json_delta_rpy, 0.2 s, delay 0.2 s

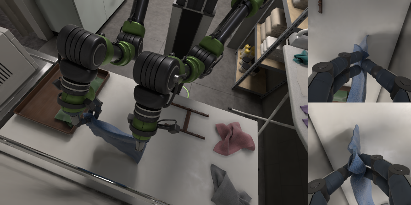R 732 -185 1169, 0 0 -100, -99 17 0, 3, tips 0 -12 146, 12 7 147, -12 9 147. L 734 -2 1169, 0 0 -100, 100 7 0, 0, tips 0 12 145, 12 -5 147, -12 -4 147. Base. Camera 862 32 1628, -48 -8 -87, -32 94 9

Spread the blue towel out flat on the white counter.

{"right": {"position": {"x": -24.0, "y": 0.2, "z": -14.4}, "grip": 0.00}, "left": {"position": {"x": -26.6, "y": 0.8, "z": -14.3}}}
